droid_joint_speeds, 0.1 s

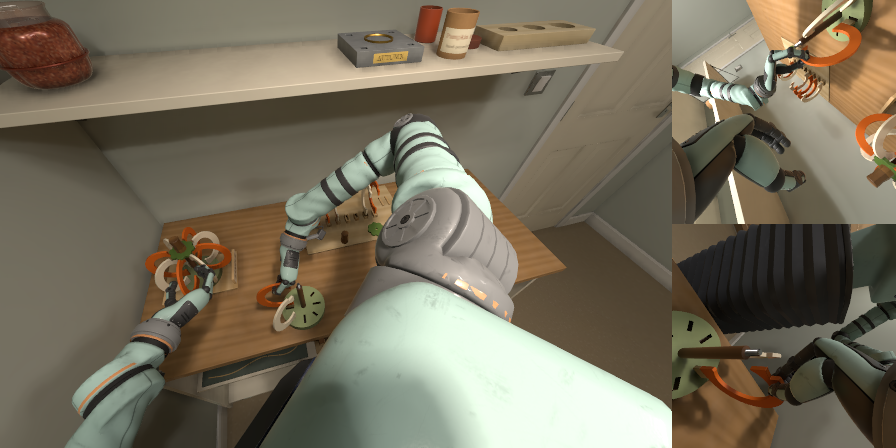R joints 42 77 -80 107 149 -46 -132, 317 -236 167, 37 37 -85, -65 76 5, 2, tips 13 30 105, 18 43 106, 3 45 105. L joints 26 16 -51 111 31 -39 -60, 411 -109 306, 90 -36 -25, 38 92 2, 35, tips 12 -15 104, 18 -63 105, 3 -63 105. Torso joints 440. Base. Head -57 49. Camera 36 -67 750, 36 -55 -76, -84 -55 0

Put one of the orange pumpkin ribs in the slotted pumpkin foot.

[-0.06, 0.01, 0.04, 0.00, 0.01, 0.06, -0.11, 1.00, 0.000, 0.000, 0.000, 0.000, 0.000, 0.000, 0.000, 0.000, 0.000, 0.00, 0.00, 0.00, -0.01, 0.00, 0.01, 0.00, 0.56, 0.000, 0.000, 0.000, 0.000, 0.000, 0.000, 0.000, 0.000, 0.000, 0.000, 0.000, 0.000, 0.00, 0.00, 0.00]
